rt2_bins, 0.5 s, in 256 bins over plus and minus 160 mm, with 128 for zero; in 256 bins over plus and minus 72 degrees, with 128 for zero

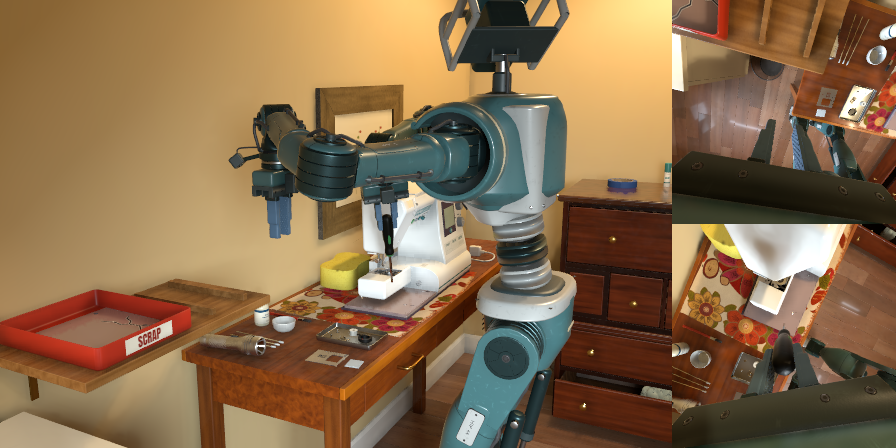R 343 -126 1021, 5 -28 -96, -80 -58 13, 25. L 359 328 1095, 1 0 -100, 1 -100 0, 24. Base. Camera -365 1397 1382, 48 -85 -21, -87 -49 -2

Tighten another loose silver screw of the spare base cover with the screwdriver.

0 219 135 137 132 151 161 254 128 128 128 128 128 128 198 128 128 128
